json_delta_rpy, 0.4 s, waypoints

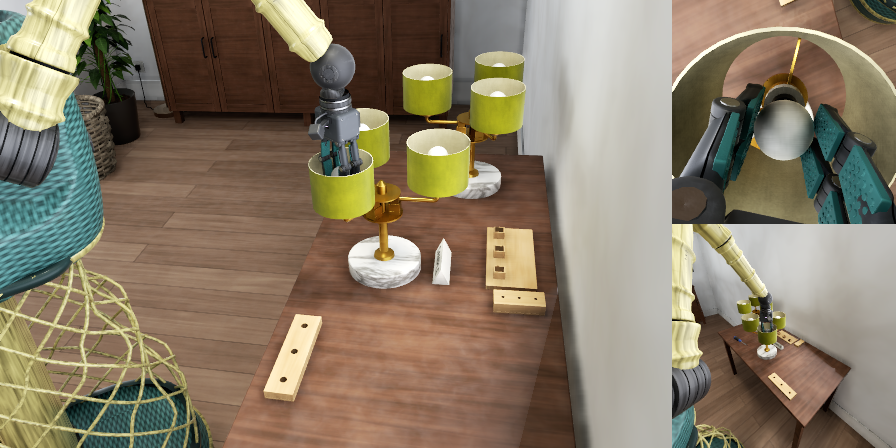R 650 -307 317, 0 -1 -100, -20 98 -1, 43. Base. Camera 144 -1369 937, 35 77 -53, 89 -46 -7

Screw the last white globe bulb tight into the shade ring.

{"arm": {"position": {"x": -0.2, "y": -1.3, "z": -0.2}, "rotation": {"roll": 0.1, "pitch": 0.1, "yaw": -1.6}, "grip": 0.35}, "base": {"forward": -0.1, "left": 0.0, "turn_left": 0.0}}
